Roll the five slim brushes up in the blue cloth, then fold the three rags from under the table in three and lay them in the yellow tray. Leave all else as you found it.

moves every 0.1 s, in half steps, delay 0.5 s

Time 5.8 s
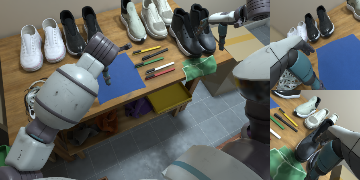C556 R596646425500600500441500581119t521486652i530630654m506630655e705536365 L464648376500600500559501419119t522514652i530370654m506370654e421632261

hold
R500494500e506504500 L500494500e505510503
R500482500e515506500 L500480500e515522508
R500464500e521500500 L500464500e523520514
R500452500e520488498 L502452499501500502500e526512517
R500446500e517480495 L500446500e527504519
R500454500500500500500e514482498 L500454500e521496515
R500462500e513484502 L498462501e517488507
R500464500e512484505 L501464502e517486507
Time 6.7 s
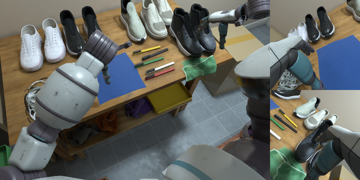C556 R596644425500600500441499581119t521486652i530630654m506630655e706537365 L464645376500600501559501419119t522514652i530370654m506370654e423634262

R500458500e513482502 L501458502e520486511
R500458500e511484503 L502458499e520488511
R500462500e512488505 L502462499e522492512
R500470500e513494509 L500472500e526498509
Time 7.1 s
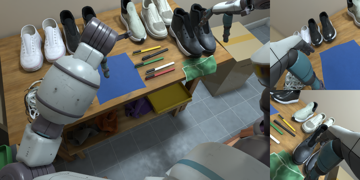C556 R596632425500600501441499581119t521486652i530630654m506630655e711533364 L464633376499600501559501419119t522514652i530370654m506370654e428634266

Re511502509 L501486502499500498500e527508507
L500500500e521514506
hold
hold
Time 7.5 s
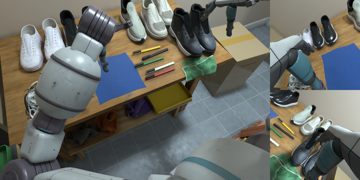C556 R596624425499600501441499581119t521486652i530630654m506630655e713530364 L464626376499600501559501419119t522514652i530370654m506370654e432632267

hold
hold
Ri499500500m500498500
Ri497500500m500476498
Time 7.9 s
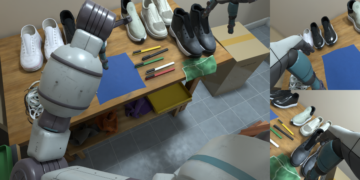C556 R597622425500600500441499581119t521486652i530630654m506630655e715530366 L464623376500600501559500419119t522514652i530370654m506370654e437633268

Ri494500500m501446482
Ri493500499m502434454
Rm502452449
Rm502479464
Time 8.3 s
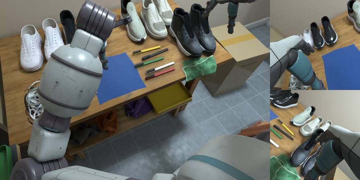C556 R596621425500600501441499581119t521486652i530630654m506630654e715529366 L464623376500600501559500419119t522514652i530370654m506370654e437633269

Rm501495485
Rm500498492
Ri499499500m500500494
R490500501t500503501i499496500 L498500499
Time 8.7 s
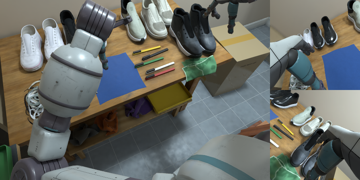C556 R596621425500600501441499581089t521486652i523627654m507565622e715529366 L464623376500600501559500419119t522514652i530370654m506370654e437633269

R474502504500502500500t500507501i500493500 L493502496500502500500e487486485
R464506505500504500500t500510501i500493499 L490504495500504500500e483480478
R462506505500504500500t500511501i500493499e491562547 L488504495500504500500e487484479
R464504505500504500500t500510500i500493499e493578546 L491502497500504500500e490488482
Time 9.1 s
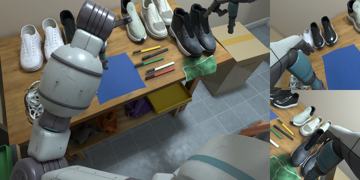C556 R596621425500600501441499581083t521486652i522625654m508554596e715529366 L464623376500600501559500419119t522514652i530370654m506370654e437633269

R468504505500504500500t500510500i500492500e490572543 L491502497500504500500e490490482
R470504505500504500500t500511500i500490496e481536535 L493502496e491492484
R466504506500504500500t500509498i501490490e465480531 L490502495500502500500
R461504503t500510492i502490485e450436528 L488504493500504500500
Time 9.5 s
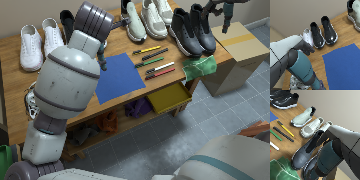C556 R590622426500600501443499582067t522497653i521614655m508554593e713539373 L462624375500600500557500418119t522514652i530370654m506370654e434631265

R459504504500502500500t502510486i503491485e440416524 L488504493
R454504506500504500500t502510483i502491491e431422529 L488506493500506500500
R442506509501506502500t502507487i502491496e417434537 L485506492500508500500
R432508510501508502500t500507493i501491499e413456545 L481506491502506499500
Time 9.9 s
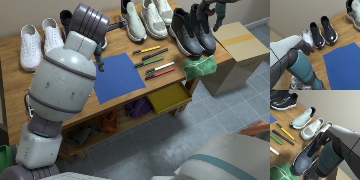C556 R584623427500600500445500583050t522508653i522603652m508554593e711548380 L461624374499600500556500417119t522514652i530370654m506370654e433629263

R428510509500508500500t500508498i501494500e414470547 L478508490502506499500
R428508509500506500500t500510500i500496500e410470541 L478506490500508500500
R428508509501506502500 L480506489500508500500
R428508509501506502500t500498499i500497499m500500499 L482508489499508498500
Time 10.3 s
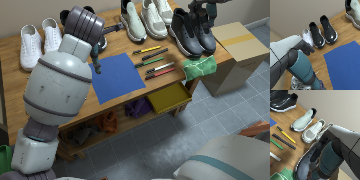C556 R575624428501600500447500585030t524522637i525590636m508554593e698532386 L458625373499600500552500415119t522514652i530370654m506370654e432629260

R429508509501506502500t500501498i501492497m500500497 L480508489499506498500
R429512509500508500500t500499500i500501500m501500500 L478506490500506500500
R432518510502508499500t500503501m500500501 L481506491500508500500
R434528511502506501500t500502501 L481506491500508500500
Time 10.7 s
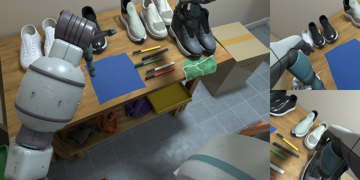C556 R557626431501600500452501588015t524533634i526582635m508554593e674521398 L453627371499600500547501412119t522514652i530370654m506370654e431628252

R441538511501506502500t500502500e434532532 L480508489500506500500
R445544512501506502500e451560540 L482508489502506499500
R450550513500508500500e453566539 L483508491500508500500
R452552512501508502500e455570537 L481506491500508500500
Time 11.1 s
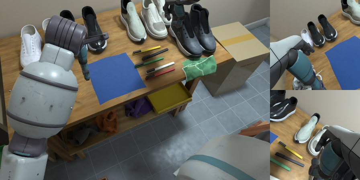C556 R544628432501600499457501590014t524533633i526579634m509554592e659518402 L449628369499600500543500410119t522514652i530370654m506370654e430628248

R451552510502506501500e465578536 L479506492500506500500
R459556508502504501500e463576530 L478506490500506500500
R469564507500504500500e465564523 L482508489500508500500
R478568504e479570521 L482508489500508500500
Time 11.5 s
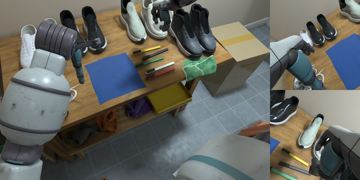C556 R531636435500600500461501592013t524535633i526582635m508554593e644523409 L445630367500600500538500408119t522514652i530370654m506370654e430627243

R490570501e491566517 L480508489500506500500
R500564500e491548511 L483506491500506500500
R502548499e492530507 L488504493
R500528500 L493502496500504500500
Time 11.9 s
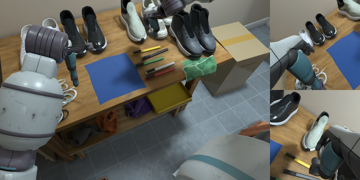C556 R521648437501600500465500594013t524535633i526582635m508554593e635538417 L441631365499600500533500406119t522514652i530370654m506370654e429626239

R500510500
L500502500
hold
hold
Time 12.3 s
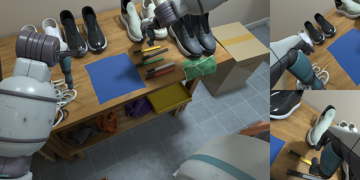C556 R519662438501600499466501594013t524535633i526582635m508554593e630551420 L437633363499600500528500404119t522514652i530370654m506370654e429625235

R501498483
R504496463500498500500
R504494444500496500500
R507492433500496500500
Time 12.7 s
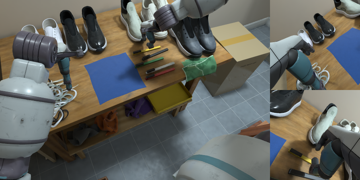C556 R519664438500600500466500594013t524535633i526582635m508554593e630553421 L436633362499600500527500404119t522514652i530370654m506370654e429625234

R507492425500496500500
R505492427500496500500
R504494443500496500500
R503496461
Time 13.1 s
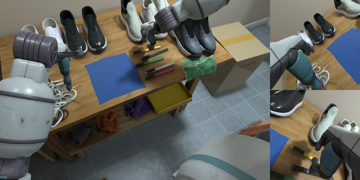C556 R520664433500600500465500594013t524535633i526582635m508554593e630553421 L436633363499600500527500404119t522514652i530370654m506370654e429625234

R503500480
R502500493
hold
hold
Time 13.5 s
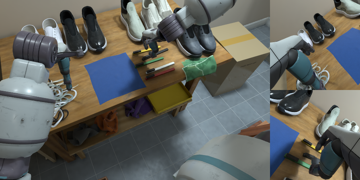C556 R521662416500600501462499592013t524535633i526582635m508554593e629551420 L436633362499600500527500404119t522514652i530370654m506370654e429625234

hold
Rt500497505i499505507m500500505
Rt500484515i499519517m499506527
Rt500469519i501536518m497535552
Rt501462513i503536510m497565552
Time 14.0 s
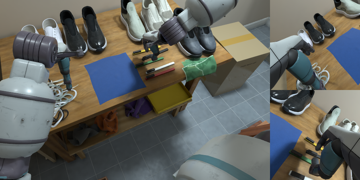C556 R522662414500600500461500592013t524535633i526582635m508554593e628551420 L436633362499600500527500404119t522514652i530370654m506370654e429625234

Rt500470505i505526501m499561532
Rt498483499m501538509
Rt497492498m501519500
Ri501501500
hold
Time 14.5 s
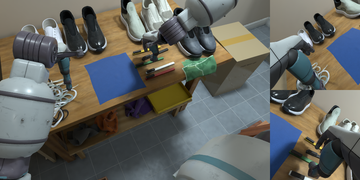C556 R522662414500600500461500592044t524519648i524604653m507562623e628551420 L436633362499600500527500404119t522514652i530370654m506370654e429625234

hold
hold
hold
Rt500509502i500497501m500496501
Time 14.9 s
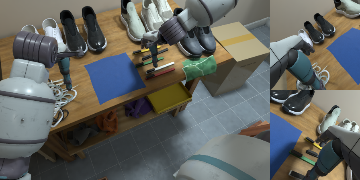C556 R522662414500600500461500592119t522488652i529630654m506627655e628551420 L436633362499600500527500404119t522514652i530370654m506370654e429625234

R500502500t500513502i500493501m500493501
Rt500514501i500490500m500490500
Rt500512500i500492499m500490499
Rt500511500i500495499m500489500
Rt500511500i500496499m500489500
Rt500511500i500493500m500489500
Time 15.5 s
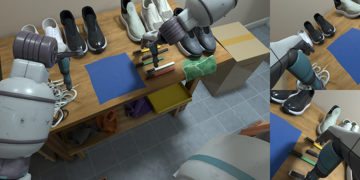C556 R522662414500600500461500592119t522488652i530628654m506629654e628551420 L436633362499600500527500404119t522514652i530370654m506370654e429625234

Rt500511500i500490500m500489500
Rt500510500i500489500m500489500
Rt500509500i500489500m500489500
Rt500508500i500489500m499489500
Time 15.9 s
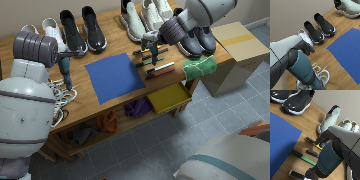C556 R522662414500600500461500592088t522507653i530616655m506615655e628551420 L436633362499600500527500404119t522514652i530370654m506370654e429625234

Rt500508500i500489500m499489500
Rt500508500i500489500m500489500
Rt500509500i500489500m500489500
Rt500502500m500495500
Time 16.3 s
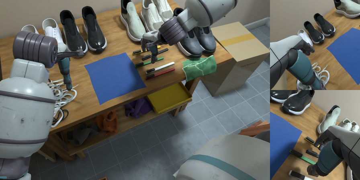C556 R522662414500600500461500592065t522519653i530605655m506602655e628551420 L436633362499600500527500404119t522514652i530370654m506370654e429625234

Rt500503500i500494500m500496500
Ri500498500m500499500
Rt500509498i500494498m500496499
Rt500501500i500498500m500499500
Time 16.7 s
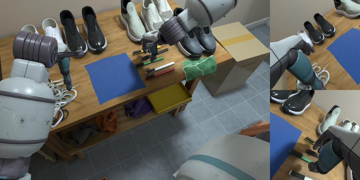C556 R522662414500600500461500592038t522530653i529590655m506586655e628551420 L436633362499600500527500404119t522514652i530370654m506370654e429625234

Rt500503499i500497499m500499499
Rt500497501i500501501m500501501
R500502500t500499500m500501500
R500504500
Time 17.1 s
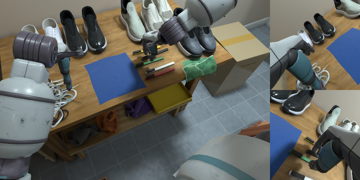C556 R522662414500600500461500592029t522533653i529583655m506581655e628551420 L436633362499600500527500404119t522514652i530370654m506370654e429625234

R500504500
R500504500
R500504500
R500504500
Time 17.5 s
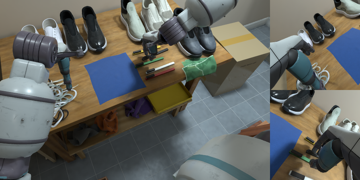C556 R522662414500600500461500592024t522536653i529581655m506581655e628551420 L436633362499600500527500404119t522514652i530370654m506370654e429625234

R500504500
R500504500
R500504500
R500504500
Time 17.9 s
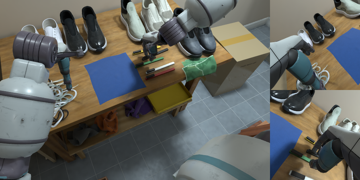C556 R522663414500600500461500592025t522536653i529581655m506581654e628552420 L436633362499600500527500404119t522514652i530370654m506370654e429625234

R500504500
R500504500
R500504500
R500504500
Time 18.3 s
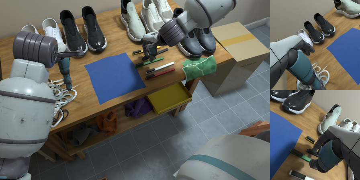C556 R522664414500600500461500592025t522536653i529581655m506581654e628552421 L436633362499600500527500404119t522514652i530370654m506370654e429625234

R500504500
R500504500
R500504500
R500504500
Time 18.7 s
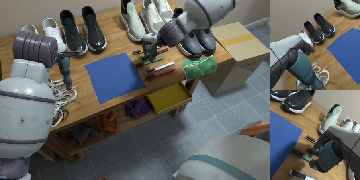C556 R522665414500600500461500592025t522536653i529581655m506581654e627553421 L436633362499600500527500404119t522514652i530370654m506370654e429625234

R500504500
R500504500
R500504500
R500504500
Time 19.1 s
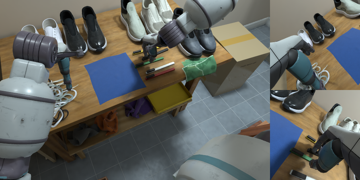C556 R522666414500600500461500592025t522536653i529581655m506581654e627553421 L436633362499600500527500404119t522514652i530370654m506370654e429625234

R500504500
R500504500
hold
R500502500
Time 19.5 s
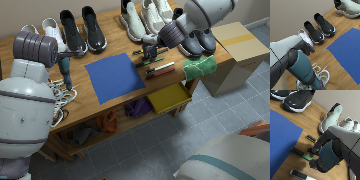C556 R522666414500600500461500592025t522536653i529581655m506581654e627554421 L436633362499600500527500404119t522514652i530370654m506370654e429625234

hold
hold
hold
R502480501500498500500
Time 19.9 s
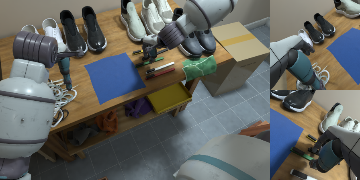C556 R522667414500600500461500592025t522536653i529581655m506581654e627554421 L436633362499600500527500404119t522514652i530370654m506370654e429625234

R505456503
R509432502e538464493
R515418502500498500500
R525414507
R534418511
R548428515499498498500
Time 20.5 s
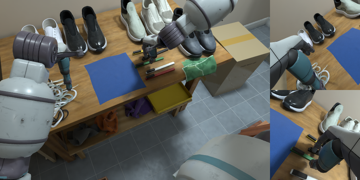C556 R522665414500600500461500592025t522536653i529581655m506581654e629552420 L436633363499600500527500404119t522514652i530370654m506370654e429625234

R561436515
R568444519498498501500e603494473
R573452520e606506470
R575456521499498498500e607510468
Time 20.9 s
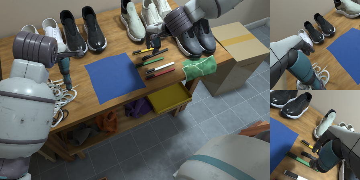C556 R526648415500600500460499591025t522535653i529581655m506581654e640543417 L436633362499600500527500404119t522514652i530370654m506370654e429625234

R575454521
R575454521
R575456519500498500500
R575456521
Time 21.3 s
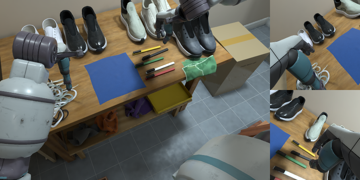C556 R539635418499600500458500591025t522536653i529581655m506581654e661540411 L436633362499600500527500404119t522514652i530370654m506370654e429625234

R573456520
R559464516
R539476511499498498500
R519490507
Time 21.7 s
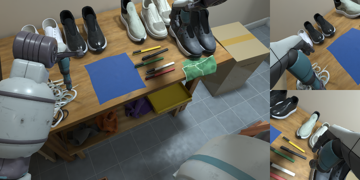C556 R553626422500600500457500590025t522535653i529581655m506581654e678543405 L436633362499600500527500404119t522514652i530370654m506370654e429625234

R505498503499500498500
hold
hold
hold
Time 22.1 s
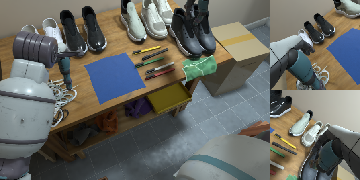C556 R570617426499600500456499590025t522535653i529581655m506581654e698552394 L436633362499600500527500404119t522514652i530370654m506370654e429625234

hold
R501500502
R503500503500502500500
R506500505
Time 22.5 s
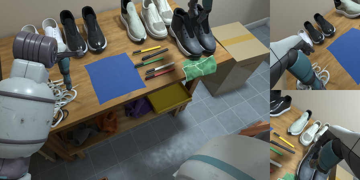C556 R571616426500600500456500590025t522535653i529581655m506581654e699553393 L436633362499600500527500404119t522514652i530370654m506370654e429625234

R508500506500502500500
R510500505500504500500
R511500507501504502500
R513498509501504502500
R516498512500504500500e510500491
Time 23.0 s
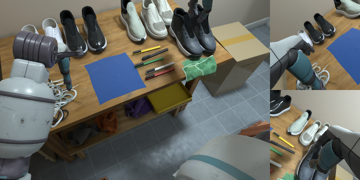C556 R571616427500600500456500590025t522535653i529581655m506581654e699553393 L436633362499600500527500404119t522514652i530370654m506370654e429625234

R516500512500506500500e510496491
R518500511500506500500e512502490
R520502513500506500500e514508490
R521502515501508502500e514508490
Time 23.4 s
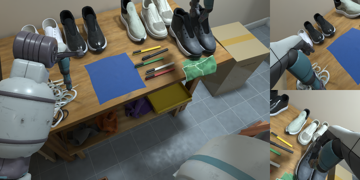C556 R573616428499600500459500591025t522535653i529581655m506581654e701555392 L436633362499600500527500404119t522514652i530370654m506370654e429625234

R521502515499508502500e514512490
R523502514498508501500e516512489
R523504514498508501500e516514489
R523504514501508502500e515512487
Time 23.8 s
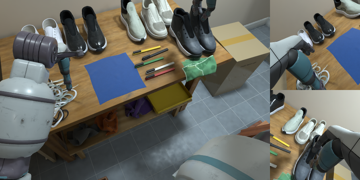C556 R577616430499600500462500592025t522535653i529581655m506581654e703555390 L436633362499600500527500404119t522514652i530370654m506370654e429625234

R524504516499508502500e515514487
R523506514499508502500e515516487
R523508514499508502500e515518487
R523508514499508502500e515520487
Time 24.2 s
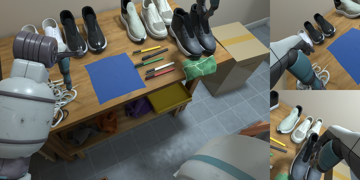C556 R581616433498600499467500594025t522535653i529581655m506581654e706557388 L436633362499600500527500404119t522514652i530370654m506370654e429625234

R520510513497508503500e514524490
R520512511497508503500e510526491
R518512511497510503500e512524490
R516512512497508505500e508528491
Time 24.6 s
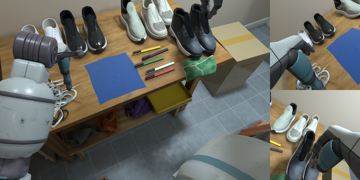C556 R587617437496600498474500596025t522535653i529581655m506581654e710562384 L436633362499600500527500404119t522514652i530370654m506370654e429625234

R514516511497508505500
R511516509497508503500
R508518506495506504500e505530496
R504516507495506506500e503540497 Le499506502
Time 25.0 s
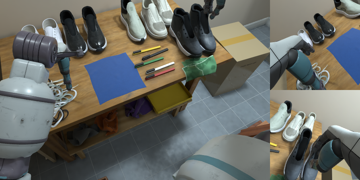C556 R591619439493600497479502598025t522535653i529581655m506581654e712566382 L436633362499600500527500404119t522514652i530370654m506370654e429625234

R500520506495506506500e501544498
R496520507495506506500e496540501 Le499494498
R493526504493504506500e496544501
R487520504495504506500e490540507
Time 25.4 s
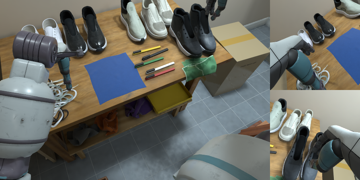C556 R594623441489599495485504599025t522535653i529581655m506581654e714573380 L436633362499600500527500404119t522514652i530370654m506370654e429625234

R484524501495502504500e486540510
R480520502495502506500e488538508
R477518501495500506500e486534508
R474520497495500504500e481534514
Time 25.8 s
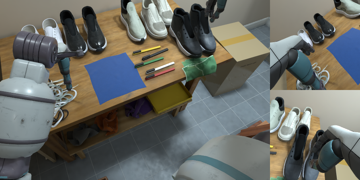C556 R594626442486599492489506599025t522535653i529581655m506581654e714580380 L436633362499600499527500404119t522514652i530370654m506370654e429625234

R468518497497500503500e478532517
R464514498497498505500e472528519
R460514497497498505500e472528519
R458514494495498504500e469528522
